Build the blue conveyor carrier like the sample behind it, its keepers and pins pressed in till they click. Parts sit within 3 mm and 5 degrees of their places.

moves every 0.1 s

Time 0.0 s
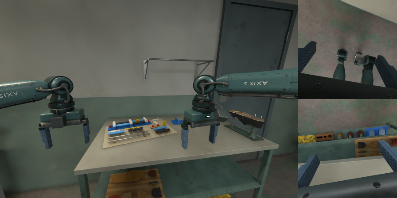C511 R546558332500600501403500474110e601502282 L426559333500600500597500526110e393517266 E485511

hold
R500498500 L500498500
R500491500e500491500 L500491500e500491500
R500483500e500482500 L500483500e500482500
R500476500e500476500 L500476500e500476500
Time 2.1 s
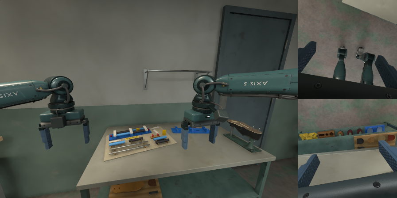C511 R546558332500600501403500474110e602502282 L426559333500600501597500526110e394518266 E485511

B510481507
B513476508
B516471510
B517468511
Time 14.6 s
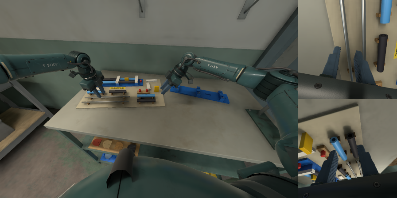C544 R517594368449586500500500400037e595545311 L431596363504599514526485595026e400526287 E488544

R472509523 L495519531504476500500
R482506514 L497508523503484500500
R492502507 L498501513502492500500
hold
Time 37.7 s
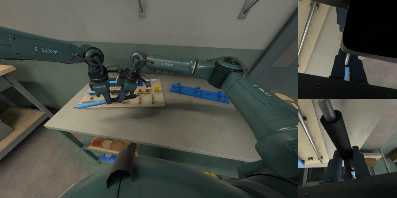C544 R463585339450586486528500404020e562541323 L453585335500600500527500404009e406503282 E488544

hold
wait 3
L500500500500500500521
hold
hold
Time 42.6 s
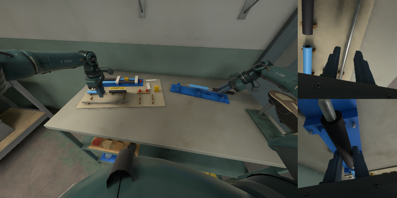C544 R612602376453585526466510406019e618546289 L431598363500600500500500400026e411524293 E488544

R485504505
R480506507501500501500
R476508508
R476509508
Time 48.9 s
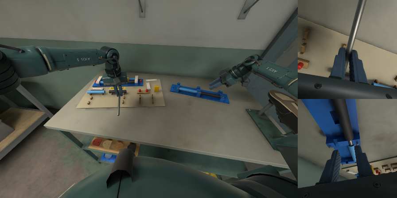C544 R599596380452584526467510406027e617545291 L461591355500600500401500487009e417523295 E488544

L517496496500520500500
L518497496500520500500
L518497495500520500500
L517497495500520500500
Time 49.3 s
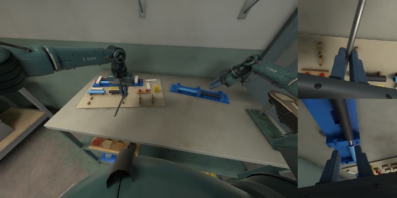C544 R599596380452584526467510406027e617545291 L468590353500600500401500517009e420523296 E488544

L517497496500520500500
L517497496499519500500
L517497496499519500500e511497502
L518497496500520499500
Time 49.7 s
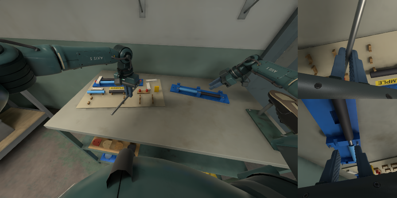C544 R599596380452584526467510406027e617545291 L475589351500600500410500544009e424523297 E488544

L517496496501520500500
L518496496500520500500
L517496496500520500500
L517497496500520500500
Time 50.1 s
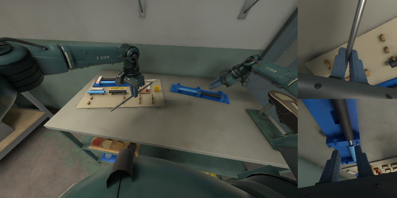C544 R599596380452584526467510406027e617545291 L482588350500600500427500568009e428523298 E488544

L517497495500520500500
L517497495500520500500
L517497496500520500500
L517497496500520500500
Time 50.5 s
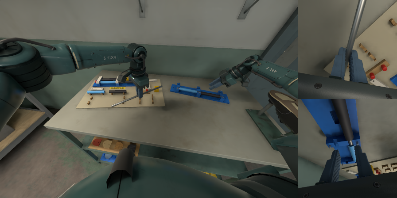C544 R599596380452584526467510406027e617545291 L490587348500600500449500586009e432523299 E488544

L518496496500520500500
L517496496500520500500
L517497496500520500500
L517497496500519500500
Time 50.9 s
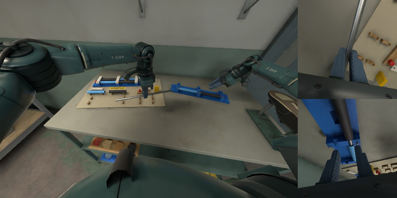C544 R599596380452584526467510406027e617545291 L497586346500600500477500597009e437524299 E488544

L516497496500517499500
L513497497500515499500
L509498498500511500500
L506498499500507500500
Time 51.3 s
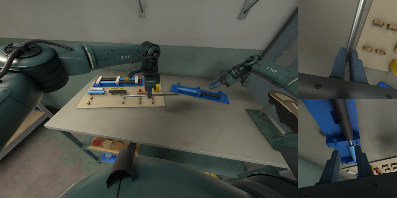C544 R599596380452584526467510406027e617545291 L502585345500600500496500600009e441524300 E488544

hold
hold
hold
B501502503
B504506512
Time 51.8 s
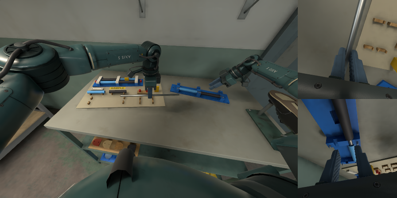C544 R599596380452584526467510406027e617545291 L502585345500600500497500600009e441524300 E488544

B508513526
B512520541
B516527553
B519532562
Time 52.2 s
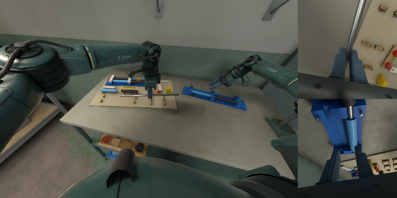C544 R599596380452584526467510406027e617545291 L502585345500600500497500600009e441524300 E488544

B520535569
B521537573
B521537574
B521536571
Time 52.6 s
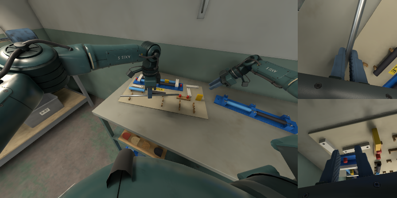C544 R599596380452584526467510406027e617545291 L502585345500600500497500600009e441524300 E488544

B519534566
L501499499 B517530558
L501499499500500501500 B514524548
B510517535
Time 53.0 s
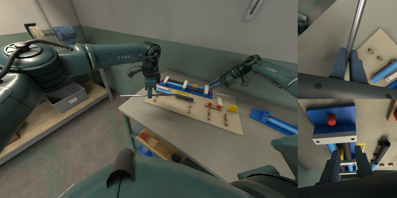C544 R599596380452584526467510406027e617545291 L502585345500600500497500600009e442524300 E489544

B506510521
hold
hold
hold
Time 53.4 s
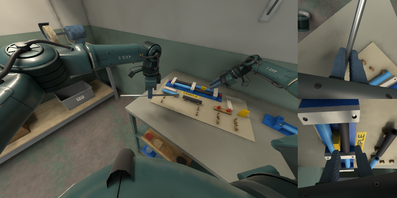C544 R599596380452584526467510406027e617545291 L502585345500600500497500600009e442524300 E489544

hold
hold
R500500500 E496498
E476492
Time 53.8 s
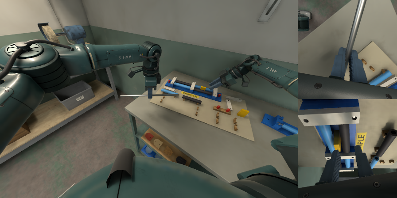C543 R599596381452584526467510406027e617545291 L502585345500600500497500600009e442524299 E488543

E445482
E415473
E401469
E409471
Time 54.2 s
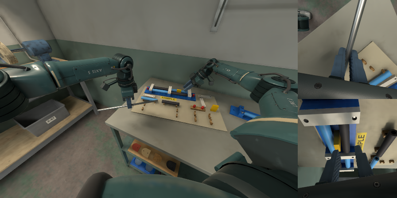C538 R553598401447584512494510401027e595547320 L470587340500600500469500595009e425526280 E472538

E437480
hold
hold
hold
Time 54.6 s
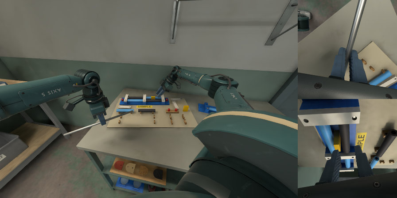C534 R515600408445584500516510402027e573548338 L447588330500600500450500586009e415528262 E460534

hold
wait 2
R495500496500501500510
R487501492499501500500
R475502485498502499500
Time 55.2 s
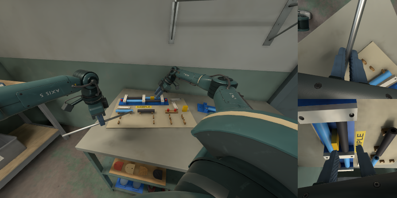C534 R512600407445584500515510402037e573548338 L446588330500600500449500586009e415528262 E460534

R464503479498504499500
R456503473497505499500
R453504470497505498500
R450504469496505498500
